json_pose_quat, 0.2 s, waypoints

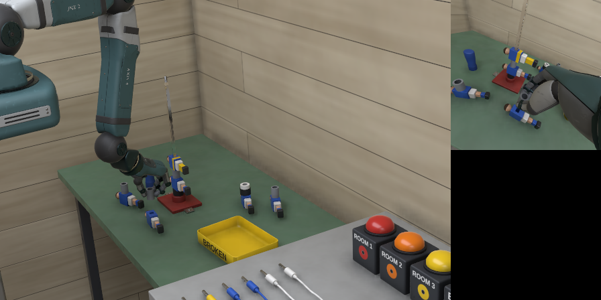R 424 193 797, 3 40 -91, 100 -8 0, 13, tips 15 33 124, 21 61 125, 4 61 125. Base. Camera -279 -1469 1600, 46 81 -37, 85 -52 -8
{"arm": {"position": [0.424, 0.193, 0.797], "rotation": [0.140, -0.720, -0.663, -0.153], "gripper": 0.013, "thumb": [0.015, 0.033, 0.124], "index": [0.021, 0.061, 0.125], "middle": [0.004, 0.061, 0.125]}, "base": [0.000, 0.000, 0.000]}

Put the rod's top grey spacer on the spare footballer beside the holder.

{"arm": {"position": [0.423, 0.192, 0.773], "rotation": [0.138, -0.720, -0.662, -0.152], "gripper": 0.000, "thumb": [0.016, 0.044, 0.121], "index": [0.021, 0.054, 0.123], "middle": [0.004, 0.058, 0.124]}}
